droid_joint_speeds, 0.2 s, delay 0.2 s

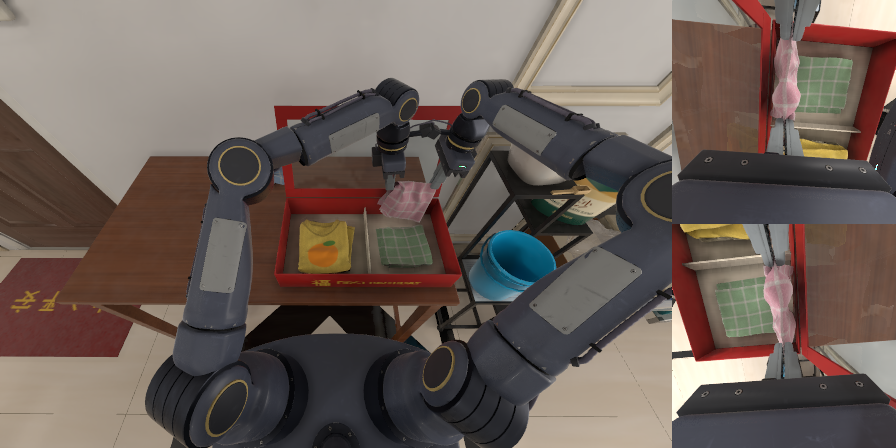R joints 30 33 45 78 -36 82 -72, 518 -261 175, 0 12 -99, 100 0 0, 2. L joints -20 66 50 51 -53 89 -32, 517 -141 172, 0 -12 -99, -100 1 0, 2. Torso joints 426. Base. Head 0 54. Camera 46 -1 650, 58 0 -81, 0 -100 0

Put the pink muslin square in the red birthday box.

[0.25, -0.22, 0.03, 0.57, 0.02, -0.50, 0.05, 1.00, 0.12, -0.09, -0.04, 0.56, -0.10, -0.35, 0.30, 1.00, 0.000, 0.000, 0.000, 0.00, 0.00, 0.00]
